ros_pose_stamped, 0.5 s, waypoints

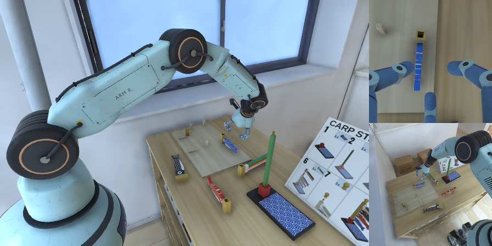R 633 214 129, 10 52 -85, 92 -36 -12, 52, tips 0 -34 146, 29 17 146, -30 17 146. Base. Camera 142 -447 606, 29 83 -47, 93 -37 -7
pose: {position: {x: 0.6331, y: 0.2143, z: 0.1287}, orientation: {x: -0.803, y: -0.528, z: -0.191, w: 0.200}}
gripper: {position: 0.0517}
thumb: {thumb_x: 0.0000, thumb_y: -0.0338, thumb_z: 0.1464}
index: {index_x: 0.0290, index_y: 0.0171, index_z: 0.1465}
middle: {middle_x: -0.0296, middle_y: 0.0168, middle_z: 0.1463}
base: {forward: 0.0000, left: 0.0000, turn_left: 0.000}

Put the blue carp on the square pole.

pose: {position: {x: 0.6297, y: 0.2717, z: 0.1210}, orientation: {x: -0.665, y: -0.653, z: -0.254, w: 0.258}}
gripper: {position: 0.0514}
thumb: {thumb_x: 0.0000, thumb_y: -0.0343, thumb_z: 0.1463}
index: {index_x: 0.0289, index_y: 0.0179, index_z: 0.1464}
middle: {middle_x: -0.0297, middle_y: 0.0168, middle_z: 0.1463}
base: {forward: 0.0000, left: 0.0002, turn_left: 0.000}
